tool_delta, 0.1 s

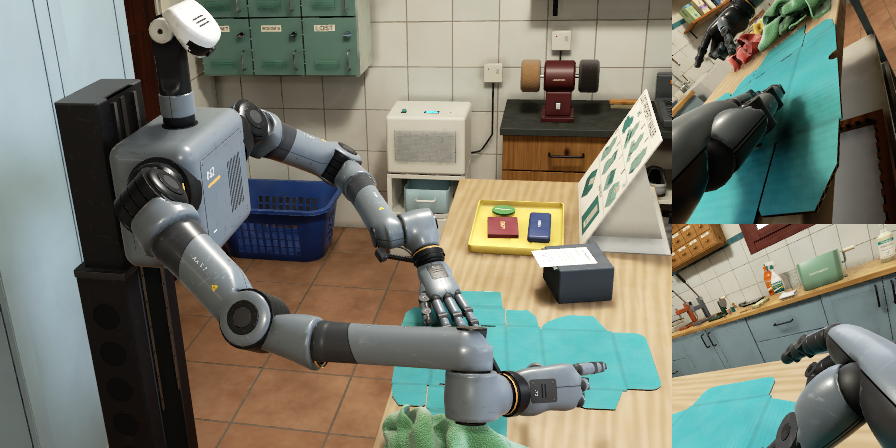R 315 768 1147, 34 48 81, 94 -17 -29, 71, tips 17 -13 122, 29 105 124, 6 44 75, -13 40 67. L 158 875 1480, 8 97 -22, -27 23 93, 28, tips 58 -103 74, 33 -143 96, 6 -153 101, -22 -144 97. Base. Camera 1688, -2 39 92, 100 5 0

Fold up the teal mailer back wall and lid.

R500500500500500500499t500500500i500500500m500500500r500500500 L500501506i500500500m500500500r500500500 B500500500
